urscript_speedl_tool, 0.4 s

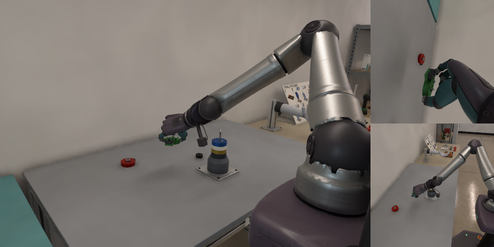R -39 363 954, -6 71 70, -100 0 -8, 35, tips 15 12 124, 15 79 125, 6 44 64, -10 42 57, -21 41 51. Base. Camera 500, 1 30 95, 100 -3 0

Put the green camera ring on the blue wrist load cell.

speedl(in_tool([-0.074, -0.191, -0.084, -0.66, -0.05, -0.66]), a=5)
rq_move(202)
set_thumb([0.000, 0.000, 0.000])
set_index([0.000, 0.000, 0.000])
set_middle([0.000, 0.002, -0.002])
set_ring([0.000, 0.000, 0.000])
set_little([-0.001, 0.002, -0.002])
set_base([0.000, 0.000, 0.000])
